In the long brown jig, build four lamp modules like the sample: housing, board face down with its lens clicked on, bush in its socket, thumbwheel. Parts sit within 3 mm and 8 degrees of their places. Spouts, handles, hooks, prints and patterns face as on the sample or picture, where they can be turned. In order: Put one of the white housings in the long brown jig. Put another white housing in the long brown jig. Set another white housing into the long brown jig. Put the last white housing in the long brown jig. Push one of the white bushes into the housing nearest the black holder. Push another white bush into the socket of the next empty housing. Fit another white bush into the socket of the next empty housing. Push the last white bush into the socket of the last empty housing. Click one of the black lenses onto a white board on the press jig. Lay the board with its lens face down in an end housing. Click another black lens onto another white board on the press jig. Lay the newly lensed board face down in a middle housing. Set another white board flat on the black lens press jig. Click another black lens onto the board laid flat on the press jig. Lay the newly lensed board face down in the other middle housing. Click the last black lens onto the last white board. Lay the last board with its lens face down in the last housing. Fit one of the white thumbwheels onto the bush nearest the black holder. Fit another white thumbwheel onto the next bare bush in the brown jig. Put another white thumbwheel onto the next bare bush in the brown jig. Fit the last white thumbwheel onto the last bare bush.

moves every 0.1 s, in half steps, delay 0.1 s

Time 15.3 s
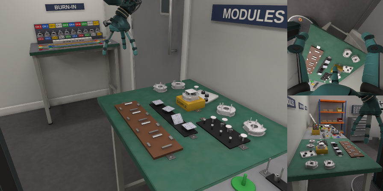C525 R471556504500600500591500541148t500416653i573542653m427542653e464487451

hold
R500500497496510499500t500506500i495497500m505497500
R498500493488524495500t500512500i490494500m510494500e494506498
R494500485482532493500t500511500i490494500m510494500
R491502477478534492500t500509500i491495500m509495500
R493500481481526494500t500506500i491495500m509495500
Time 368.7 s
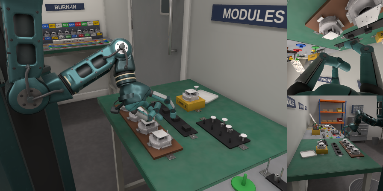C525 R511585388568573497550456575052t500530607i532518652m468518652e427550368

R500502502540572483500
R501502504538574486500
R503502504539576490500
R502502502539580492500
R504502501536584494500
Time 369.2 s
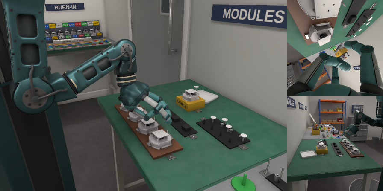C525 R511585389570566473569428503052t500530607i532518652m468518652e430551370

R507502503532584497500
R507502503530586499500
R506502501529586501500
R506502501528586499500
R506502501528586497500
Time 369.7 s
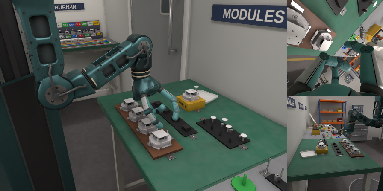C525 R512586389541576449542435436052t500530607i532518652m468518652e441552377

R504502499531584493500
R504500497535584488500
R502500498534584486500
R502502500535584488500
R504504497536582494500
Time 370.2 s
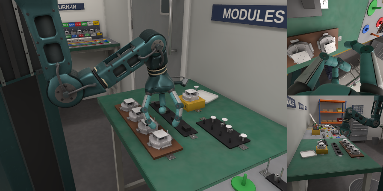C525 R513587389507589456475458412052t500530607i532518652m468518652e446552379

R504504497536580498500
R504508497531574501500
R502514498525562502500
R502518498517540503500
R500516498511520502500
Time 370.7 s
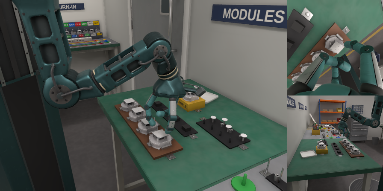C525 R513589389488598486422482441052t500530607i532518652m468518652e445552378

R500510500504508499500
hold
hold
hold
hold
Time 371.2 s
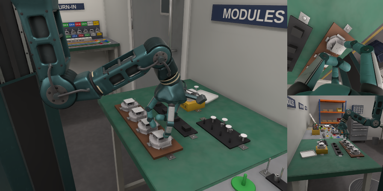C525 R513591389486599492416484448052t500530607i532518652m468518652e444552378

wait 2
R500504500
R498506500
R498512500
R500514500
R500514500
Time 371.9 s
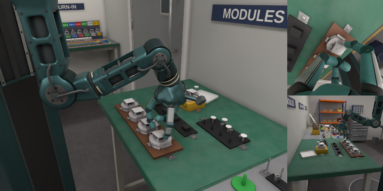C525 R513593389486599491416484448052t500530607i532518652m468518652e443552378

R500510498
hold
R500500500
hold
hold
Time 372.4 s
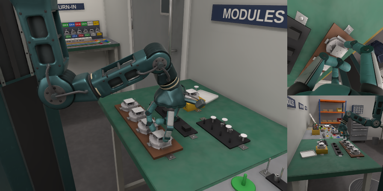C525 R513595389486599491416484448052t500530607i532518652m468518652e443552378

Ri498499501m502499501
Rt500499500
hold
Rt500500499i498499501m502499501
Rt500501500i498499500m502499500
Ri497498500m503498500
Ri497498500m503498500
Rt500499500i497498500m503498500
Ri497498500m503498500
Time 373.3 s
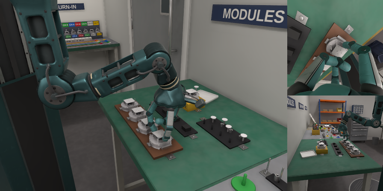C525 R513595389486599491416484448046t500530607i527516654m473516654e443552378

Ri497498499m503498499
Ri496498499m504498499
Rm504498499
Ri496498499
R500498500t500501500
R500496500502500500500t500500498
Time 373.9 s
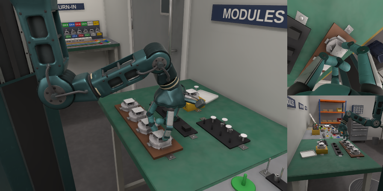C525 R513595389486599491416484448042t500529607i526515653m475515654e443552378

R500494500502504498500t500500499
R500494500501508496500
R500496500503514493500
R500498500503516493500
R500498500503514493500
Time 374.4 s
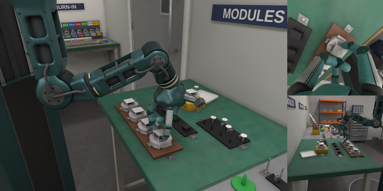C525 R513594389489599494413487452042t500529606i525515653m474515654e441552377

R500498500501510494500
hold
hold
hold
hold
hold
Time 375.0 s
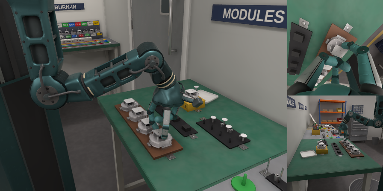C525 R513593389492600496409491459042t500529606i525515653m474515654e438552377

hold
hold
R500500500502500500500
R500500500504498497500
R498500498505496493500
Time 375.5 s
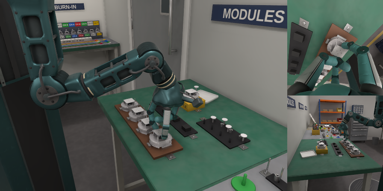C525 R513593389492600496409492459042t500529606i525515653m474515654e438552377

R498500498505494491500
R498500498505494493500
R498500498505494493500
R497500496507494491500
R498500498507494491500
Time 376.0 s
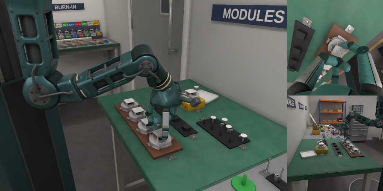C525 R513593389499600501411500454042t500529606i525515653m474515654e434552377

R498500498505494493500
hold
R498500498502498498500
hold
hold
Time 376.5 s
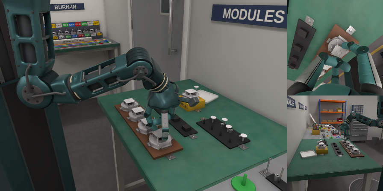C525 R512593388504600504413506451042t500529606i525515653m474515654e431551377

hold
hold
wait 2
R502500500497500505500
R502500502495500507500
R502500502493502509500
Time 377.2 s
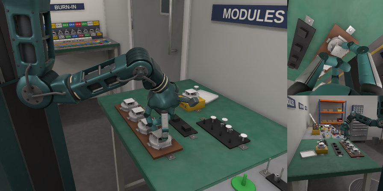C525 R512593388503600504413505450042t500529606i525515653m474515654e431551377

R502500502493506509500
R502500502495512505500
R502500500498518502500
R502500500500518500500
R502500500500512500500
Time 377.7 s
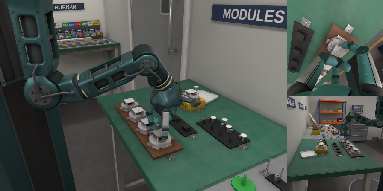C525 R513594389497600499409497458042t500529606i525515653m474515654e435552377

R500500500500506500500
hold
hold
hold
hold
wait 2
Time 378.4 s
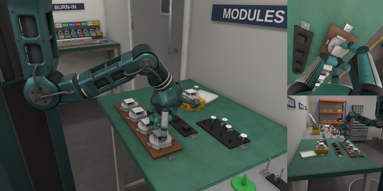C525 R513593389497600500407497463042t500529606i525515653m474515654e435552377

hold
hold
R498502500
R498504500500502500500
R500506500
R500506500
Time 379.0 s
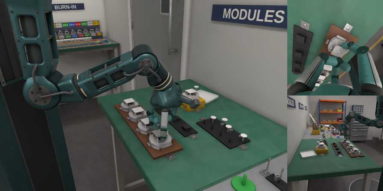C525 R513594389497600500407497464042t500529606i525515653m474515654e434552377

hold
R500502500
hold
hold
hold
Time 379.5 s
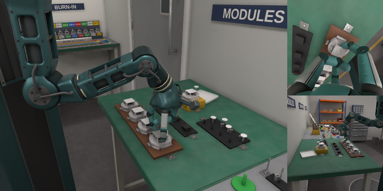C525 R513595389497600500407497464042t500529606i525515653m474515654e434552377

hold
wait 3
Rt500500501i502501500m498501500
hold
Rt500500499
Ri502501500m498501500
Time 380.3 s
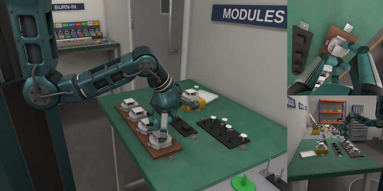C525 R513595389497600500407497464044t500529606i527515654m473516654e434552377

Rt500500499
Rt500500501
Ri502501499m498501499
hold
hold
R500488500i503502499m498501499
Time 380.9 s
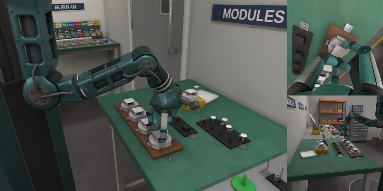C525 R513595389497600500407497464048t500529606i529517653m471517653e434552377

R500476500i502501500
R500472500i502501500m498501500
R500474500
R500482500
hold
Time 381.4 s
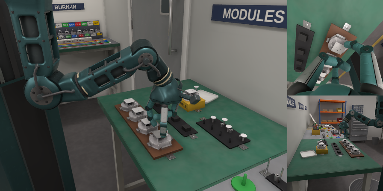C525 R513590389497600500407498464051t500529606i531518652m468518652e435552377

hold
hold
R509494505500494500500t500488520i498499500m503498500
R523488515500486500500t500449546i493496500m507496500
R552486532500472500500i490494500m511494500
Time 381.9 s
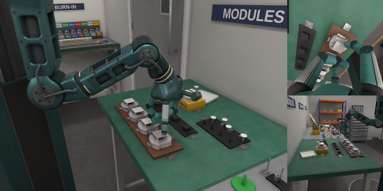C525 R514588389498600499408498461046t500523619i531518652m470518653e437552377

R579488546502458500500i490494500m511494500
R599494559502448500500t500490504i499500499m501499499
R608504565502444498500t500497501i495497500m504498500
R613510569502444498500
R610516565502446498500
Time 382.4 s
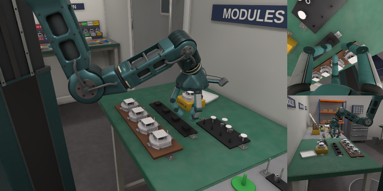C525 R537587403498600499432498427030t500479652i521512652m479512653e461550380

R602522562504450497500i498499500
R590526554504456497500
R565524538502470498500
R538518522502484498500
R513510508502492498500
